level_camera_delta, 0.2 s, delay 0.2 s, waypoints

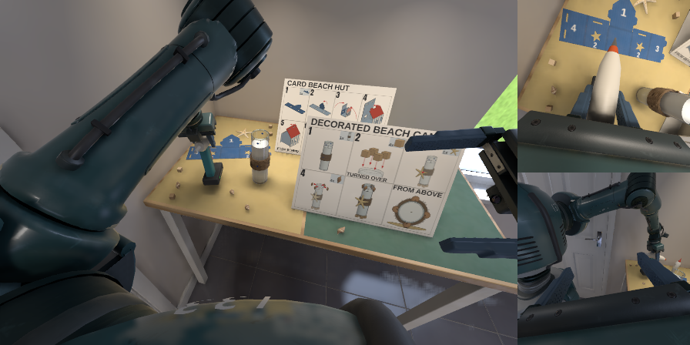R 194 167 153, -98 16 11, 6 -29 96, 110. L -175 398 562, 8 93 37, 100 -9 -1, 38. Base. Camera 566, 0 69 73, 100 0 0

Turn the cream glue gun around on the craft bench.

R500501500 L500465520480460489494
